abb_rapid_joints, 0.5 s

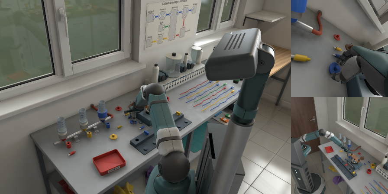R joints 69 61 75 7 0, 326 -648 29, 0 0 -100, 36 -93 0, 38, tips 15 20 124, 21 73 126, 4 73 125. Torso joints 653. Base. Camera 115 641 1025, 9 -85 -53, -99 -14 5
MoveAbsJ [68.9,61.1,75.1,6.8,-0.1], vmax, fine, tool0;
g_MoveTo 38.4;
Set_thumb [15.1,19.5,124.2];
Set_index [21.4,72.7,125.6];
Set_middle [3.8,73.1,124.9];
Set_torso [652.8];
Set_base [0.0,0.0,0.0];

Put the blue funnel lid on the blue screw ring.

MoveAbsJ [68.9,61.0,75.2,6.8,-0.1], vmax, fine, tool0;
g_MoveTo 24.5;
Set_thumb [15.6,26.6,123.8];
Set_index [20.9,65.1,124.6];
Set_middle [3.8,66.9,124.9];
